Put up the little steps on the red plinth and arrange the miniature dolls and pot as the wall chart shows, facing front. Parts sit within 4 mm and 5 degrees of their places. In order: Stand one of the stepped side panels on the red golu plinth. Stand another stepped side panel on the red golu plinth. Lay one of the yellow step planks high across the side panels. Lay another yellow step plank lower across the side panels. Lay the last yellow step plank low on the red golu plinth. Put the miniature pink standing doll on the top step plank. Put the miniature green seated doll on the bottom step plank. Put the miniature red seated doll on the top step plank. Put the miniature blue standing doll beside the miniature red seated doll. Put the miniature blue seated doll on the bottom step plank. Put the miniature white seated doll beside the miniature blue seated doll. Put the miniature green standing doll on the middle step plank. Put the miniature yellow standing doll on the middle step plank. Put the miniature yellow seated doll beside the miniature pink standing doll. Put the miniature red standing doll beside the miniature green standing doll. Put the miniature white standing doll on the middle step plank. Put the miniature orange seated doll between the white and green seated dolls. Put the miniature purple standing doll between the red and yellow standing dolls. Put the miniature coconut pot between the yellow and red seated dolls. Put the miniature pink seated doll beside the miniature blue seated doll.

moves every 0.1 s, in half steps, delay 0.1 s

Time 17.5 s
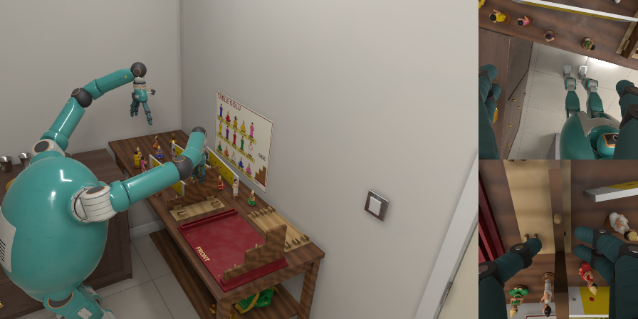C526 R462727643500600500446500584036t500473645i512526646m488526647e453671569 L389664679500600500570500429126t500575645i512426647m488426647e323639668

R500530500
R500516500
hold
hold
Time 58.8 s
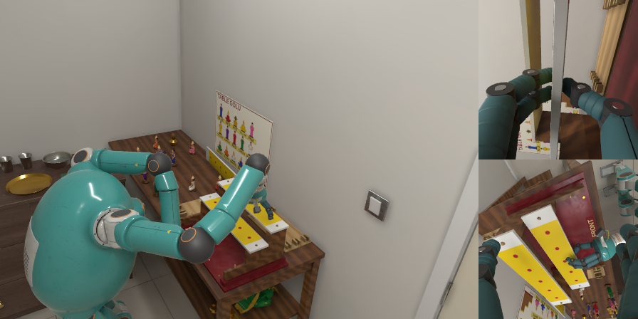C526 R519683508496598521402500478126t500425645i512575646m488574646e483656440 L499726561584493553506600505002t500510645i512491646m488491646e434664561

L500502500
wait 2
Lt500486494i500513494m500513494
Lt500501500i500501500m500501500
Lt500502500i500499500m500499500
Lt500503500i500498500m500498500
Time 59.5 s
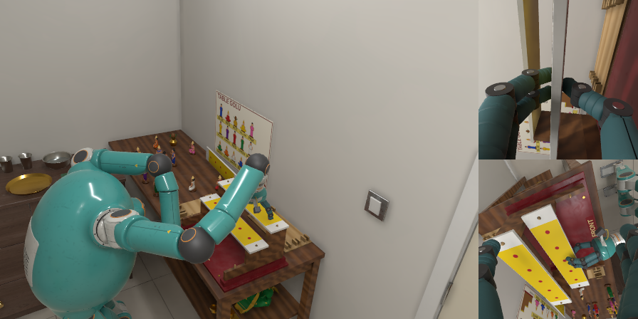C526 R519683508496598521402500478126t500425645i512575646m488574646e483656440 L499727561584492553506600505005t500512645i512489647m488489647e434665561

Lt500503499i500497499m500497499
Lt500508500i500491499m500492499
Li500490500m500491500
Lt500506501i500493500
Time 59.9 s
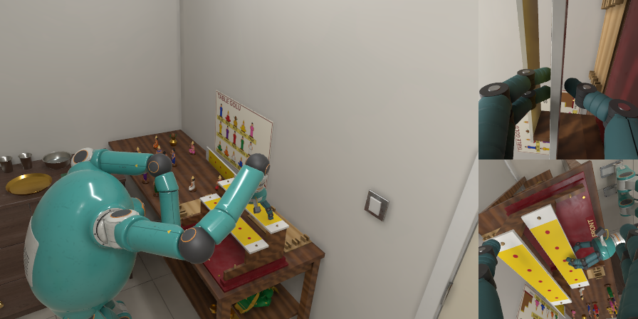C526 R519683508496598521402500478126t500425645i512575646m488574646e483656440 L499727561584493553506600505016t500517645i512484646m488484646e434665561

hold
hold
L493500496t500501500
L482500488
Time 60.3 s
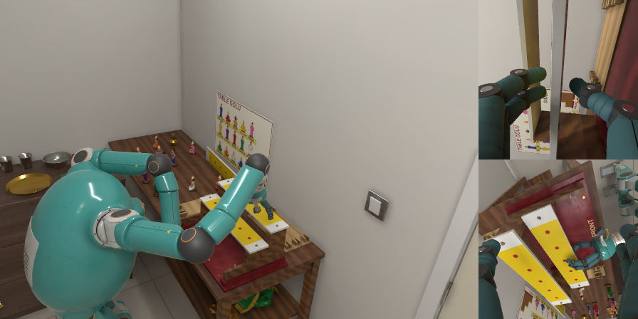C526 R519683508496598521402500478126t500425645i512575646m488574646e483656440 L499727561584492553506600505025t500521645i512479646m488479646e434665561

L464500476
L448498465498500502500
L446482464494500511500
L457454473484500525500
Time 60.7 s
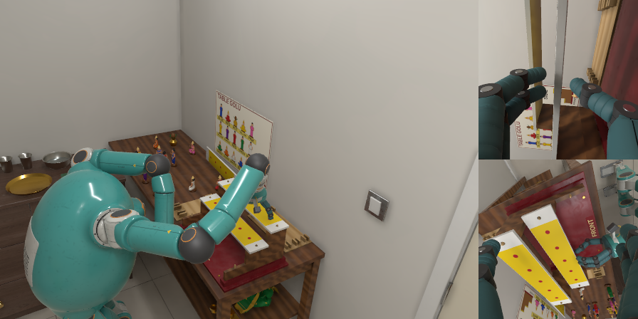C526 R519683508496598521402500478126t500425645i512575646m488574646e483656440 L490727555585495553504600503026t500522645i512479646m488479646e433664558

L470430488476496538500
L479418502470492545500
L479430522469482542500
L473456552472466535500
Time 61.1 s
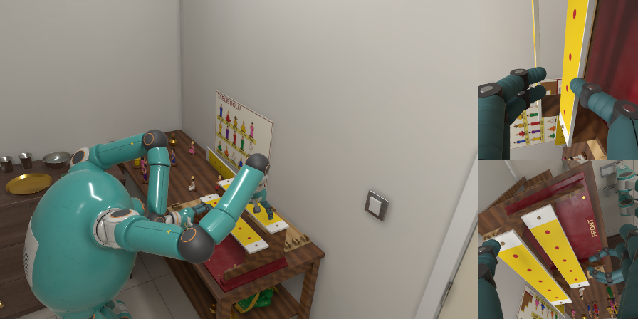C526 R519683508496598521402500478126t500425645i512575646m488574646e483656440 L483711555576533556473595481026t500522645i512479646m488479646e428640575

L468484575476454526500
L465500589480446516500e495492554
L464506595483442513500e493488543
Re500500500 L461508596483442511500e491494551
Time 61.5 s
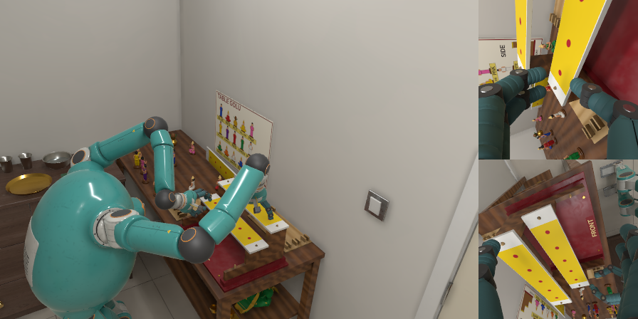C526 R520683508496598521402500478126t500425645i512575646m488574646e483656440 L475710570550551570471586459026t500522645i512479646m488479646e427637586

L461510598482442508500e491502563
L463512598480442506500e485492560
L463504598481442504500e477486563
L461506598479442502500e476498575
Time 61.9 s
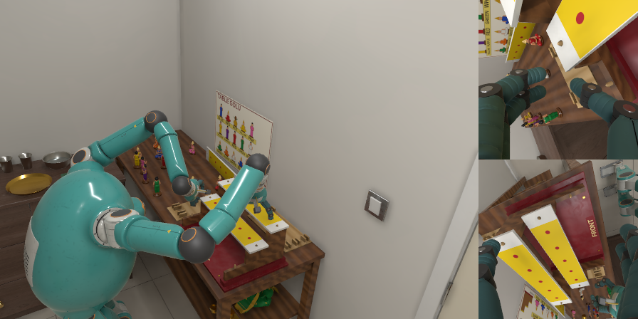C526 R520682508496598521402501478126t500425645i512575646m488574646e483655439 L465712594509565576492576436026t500522645i512479646m488479646e422635602

L461514600480442500500e474510586
L463508600480442498500e463506586
L460508602480442496500
L458508602481442494500
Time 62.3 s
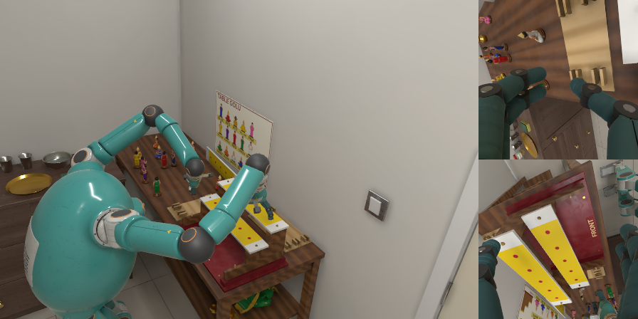C526 R520683508496598521402500478126t500425645i512575646m488574646e483656440 L456715616479576562524565428026t500522645i512479646m488479646e415637621

L458508602482442490500
L458508602484442488500
L458510602484442488500
R500500500 L459510600484444487500e434514562
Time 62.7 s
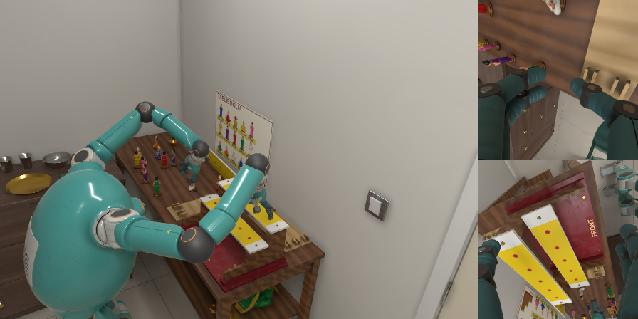C526 R519683508496598521402501478126t500425645i512575646m488574646e483656440 L448717635465584541555554436026t500522645i512479646m488479646e405640635

L456510601487444483500
L456508601492444482500
L454508601492442482500
L454508601494442482500
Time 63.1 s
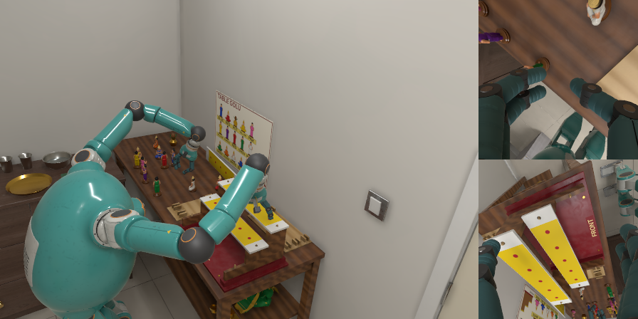C526 R519683508496598521402501478126t500425645i512575646m488574646e483656440 L438719656463591517583540462026t500522645i512479646m488479646e390643648

L454510601496442481500
L455510599498444479500
L455510599500444480500
L455510599502444480500
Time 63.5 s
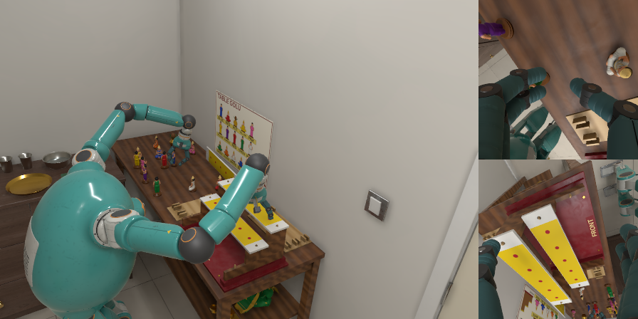C526 R519683508496598521402501478126t500425645i512575646m488574646e483656440 L429721678474597499597526501026t500522645i512479646m488479646e375649656

L453510598505442478500
L453510596508442479500
L456510593510444482500
L459508589510448484500
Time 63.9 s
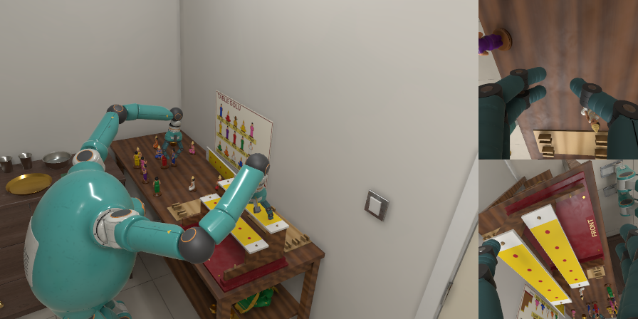C526 R519683508496598521402501478126t500425645i512575646m488574646e483656440 L418724701492600496587509548026t500522645i512479646m488479646e363655660

L466506575509456488500
L475506550508470491500e491502502
L488504526505484495500
L496500509
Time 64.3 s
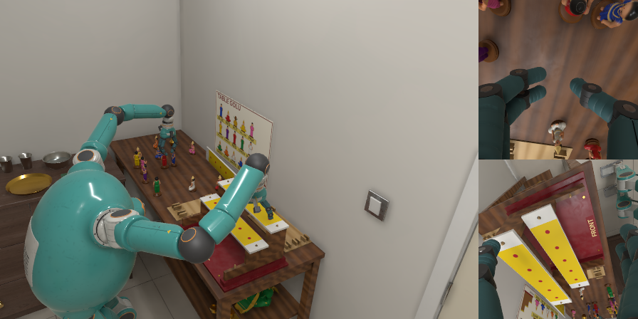C526 R519682508496598521402501478126t500425645i512575646m488574646e483656440 L413725713500600500573500568026t500522645i512479646m488479646e361656661

hold
hold
hold
B504501495
B516504483
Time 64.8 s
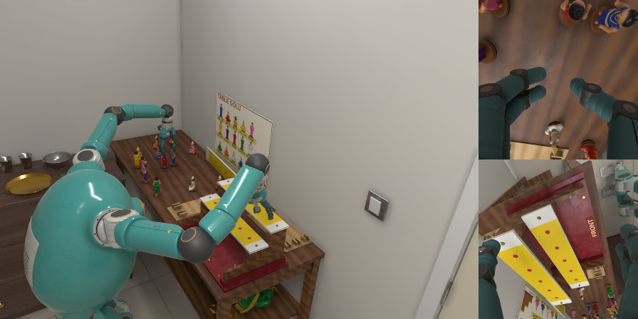C526 R519683508496598521402500478126t500425645i512575646m488574646e483656440 L413725714500600500573500568026t500522645i512479646m488479646e362656661

B531507466
L509506506500500502500 B544509451
B551510444
B551510444
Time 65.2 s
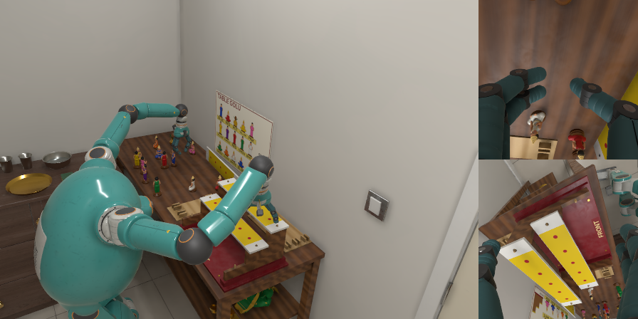C526 R525682504498598521401501487126t500425645i512575646m488574646e483656439 L438725718501600500579500561026t500522645i512479646m488479646e381656670

B545509451
B532506464
B516503482
hold
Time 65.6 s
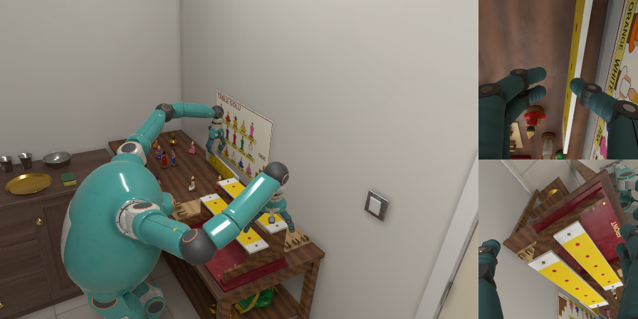C526 R536683496501598521400500502126t500425645i512575646m488574646e484656437 L481725721499600500587501549026t500522645i512479646m488479646e417656681

L490494498
hold
hold
hold
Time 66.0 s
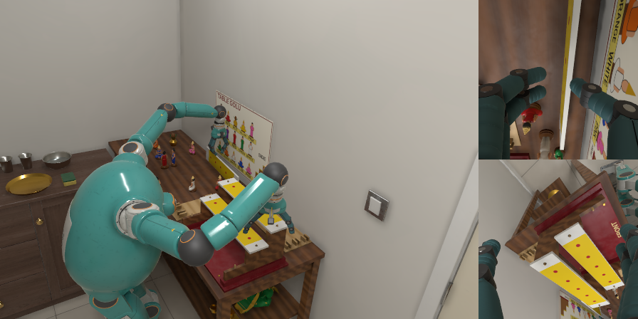C526 R535682495501598521400501503126t500425645i512575646m488574646e484656437 L481724720500600500587500549026t500522645i512479646m488479646e419656681

hold
hold
hold
hold
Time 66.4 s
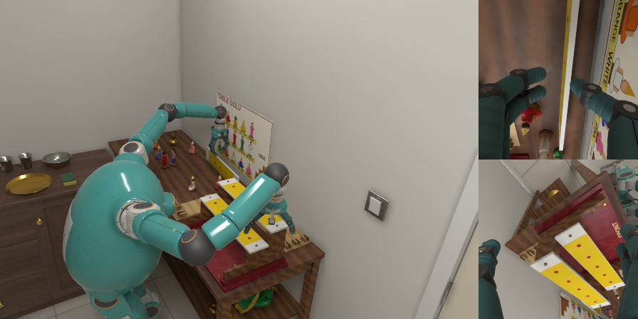C526 R536683495501598521400500503126t500425645i512575646m488574646e484656437 L482725720500600500587500548026t500522645i512479646m488479646e419656681

L509510504
L517522508
L519540506
L517552506
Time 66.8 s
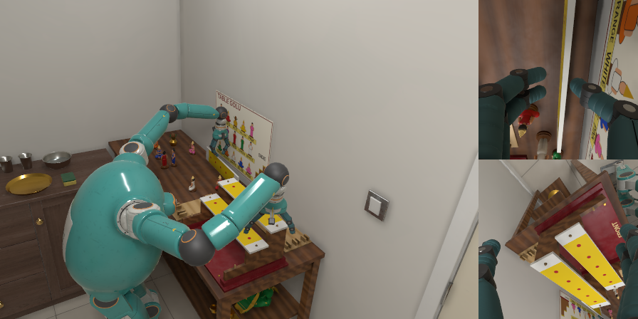C526 R536683495501598521400500503126t500425645i512575646m488574646e484656437 L484728721500600500587500549026t500522645i512479646m488479646e423659681

L509560504
L504558503
L500548500
L500536500
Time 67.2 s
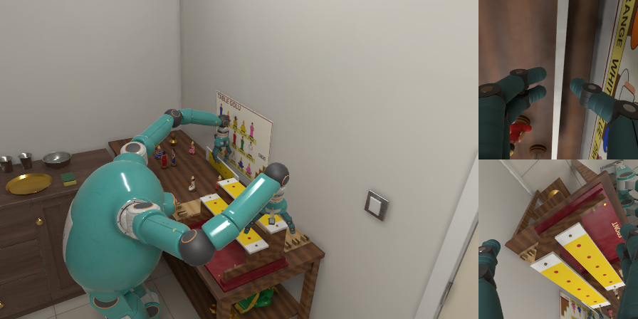C526 R536683495501598521400500503126t500425645i512575646m488574646e484656437 L486741722500600500587500549026t500522645i512479646m488479646e426665681

L500520500
hold
hold
Lt500496500i500504500m500504500
hold
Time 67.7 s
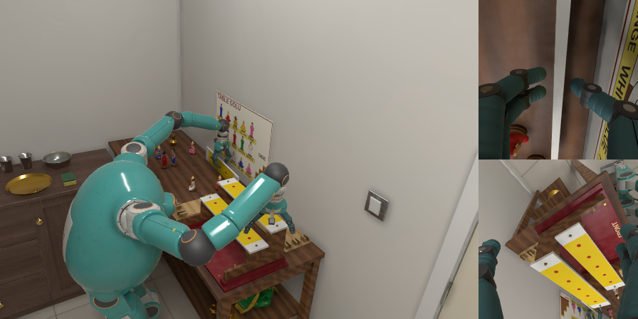C526 R536683495501598521400501503126t500425645i512575646m488574646e484656437 L486744722500600500587500548026t500522645i512479646m488479646e426666681

Lt500496500i500504500m500505500
Lt500496500i500504500m500505500
Lt500496500i500504500m500505500
Lt500496500i500504500m500505500
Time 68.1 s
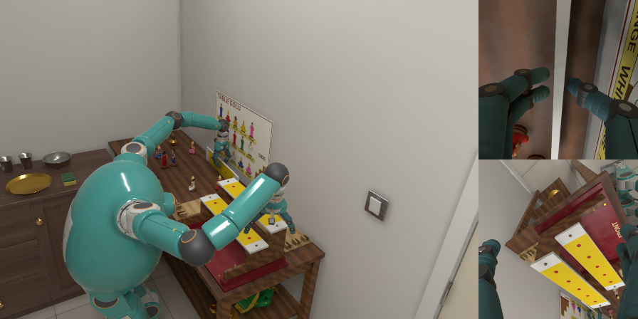C526 R536683495501598521400500503126t500425645i512575646m488574646e484656437 L486744722500600500587500549015t500517645i512484646m488485646e426666681

Lt500496500i500504500m500505500
Lt500496500i500504500m500505500
Lt500496500i500504500m500505500
Lt500501500i500505500m500500499
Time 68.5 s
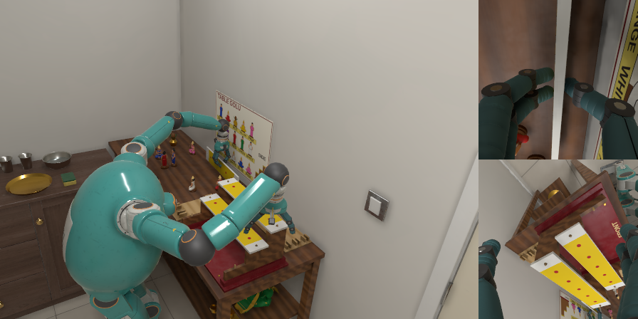C526 R536683495501598521400500503126t500425645i512575646m488574646e484656437 L486744722500600500587500549008t500513645i512488646m488489647e426666681

Lt500499500i500501500m500502500
Lt500488495i500508497m500510496
Lt500476487i500515492m500518492
Lt500469481i500522488m500524487
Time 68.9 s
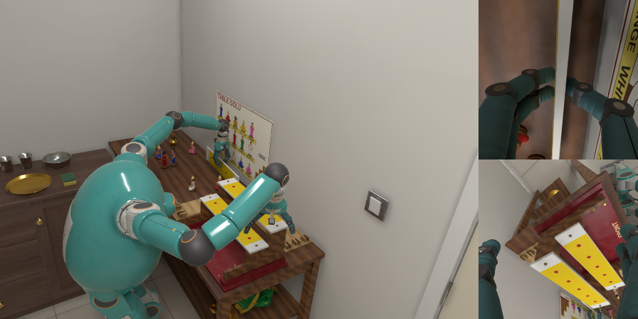C526 R536683495501598521400500503126t500425645i512575646m488574646e484656437 L486744722500600500587500549005t500512645i512490647m488490647e426666681

L500498500t500471482i500522488
L500484500m500524487
L500466500i500522488
L500440498
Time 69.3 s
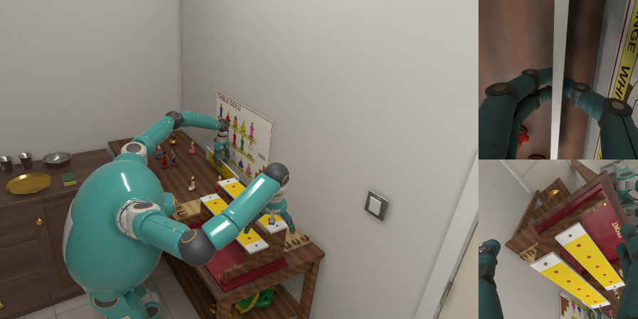C526 R536683495501598521400500503126t500425645i512575646m488574646e484656437 L486742722500600500587500549003t500510644i512490646m488490646e426664681

L500416498
L500402500
L498402498
L501410488500504502500e499460485
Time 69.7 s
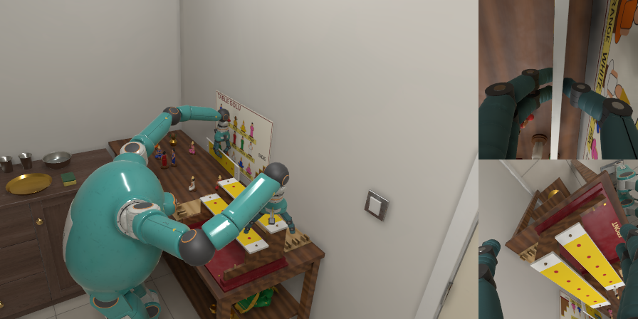C526 R536683495501598521400501503126t500425645i512575646m488574646e484656437 L486724722500600500587500548003t500510644i512490646m488490646e424657680

L502422472500512502500
L504442442499524504500
L503464417497534504500
L506472403497542504500
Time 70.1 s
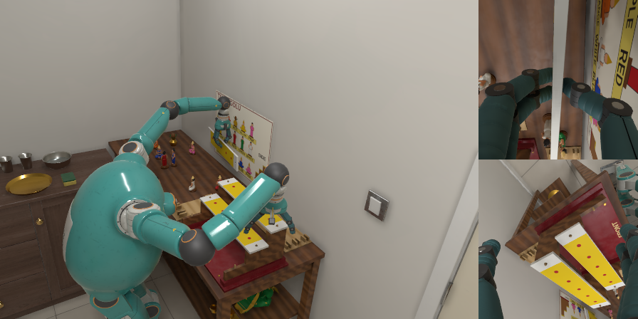C526 R536683495501598521400500503126t500425645i512575646m488574646e484656437 L486710715499600500592501540003t500510644i512490646m488491646e422651678

L505474399499544506500
L506474395499544506500
L506476395499544506500
L506476395499544506500e501474486
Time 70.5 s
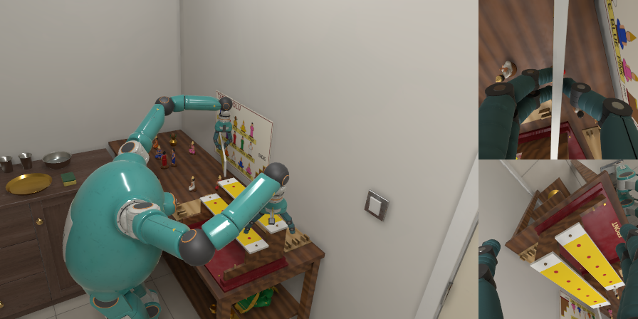C526 R536683495501598521400500503126t500425645i512575646m488574646e484656437 L487704693495600500599505509003t500510644i512490646m488490646e417646678

L506474395499544506500
L506474395501544506500
L506474395501544506500
L506474395501544504500
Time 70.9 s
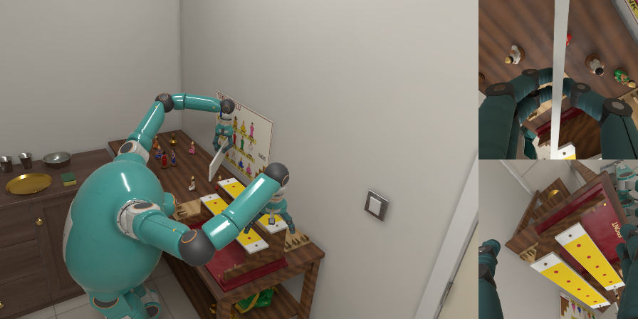C526 R536683495501598521400500503126t500425645i512575646m488574646e484656437 L488699671491600503597509476003t500510644i512490646m488491646e418641675

L504474395501544504500e526472473
L506474395501544504500e534470466
L506474393501544504500e538472463
L506476395503544505500e541474460
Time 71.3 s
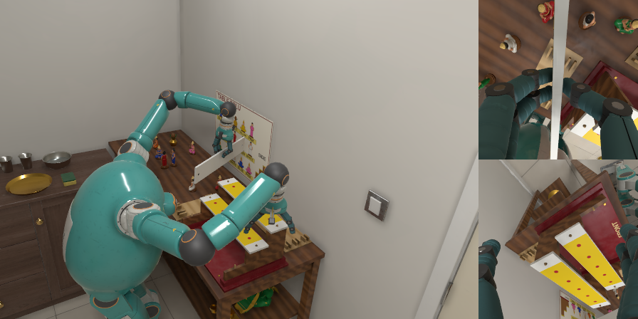C526 R536683495501598521400500503126t500425645i512575646m488574646e484656437 L489693645490599508580513442003t500510644i512490646m488491646e427634667

L504474395503544505500e542472454
L504476395503544505500t500473484m500525487e543474450
L504474395504544503500e542474445
L504474395504544503500e543476440
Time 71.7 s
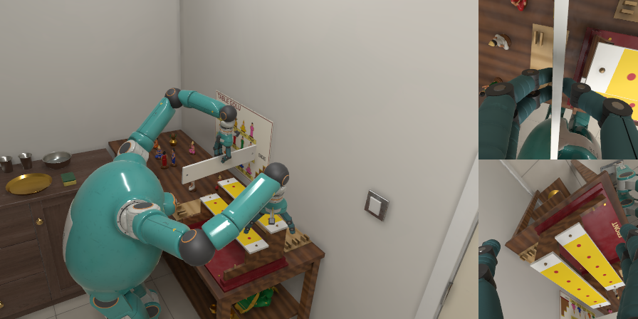C526 R536683495501598521400500503126t500425645i512575646m488574646e484656437 L490688622490598515556518419003t500510645i512490646m488491646e436628656

L504474393504544503500e543476433
L508478393507546504500e544480426
L510478396512548502500e545480413
L515484399520550504500e545486403
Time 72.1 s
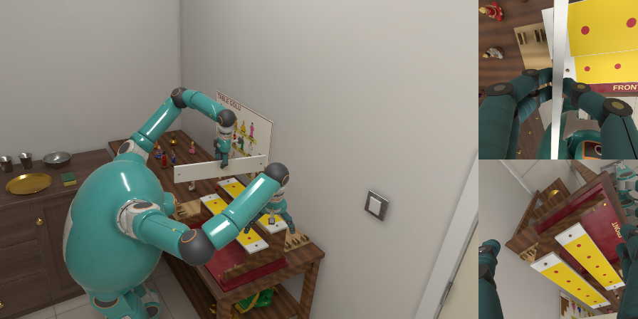C526 R536683495501598521400500503126t500425645i512575646m488574646e484656437 L491683599494597522525523406003t500510645i512490646m488491646e446624639

L522490406526552501500e541488394
L529502422535550499500e537496391
L532506435540546496500e527498393
L532512445542544493500
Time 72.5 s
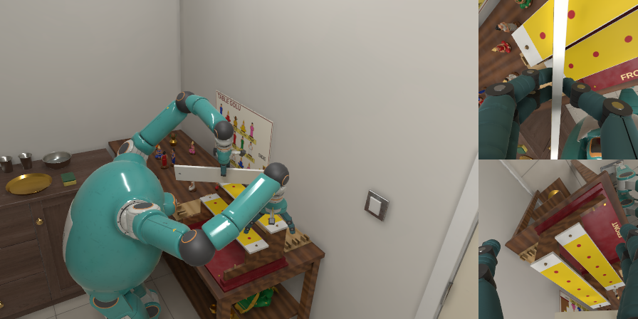C526 R536683495501598521400501503126t500425645i512575646m488574646e484656437 L496681582504591540493541409003t500510645i512490646m488491646e452622621

L533516452543544489500
L534516454542544484500
L534514454541544480500
L532516456537544477500
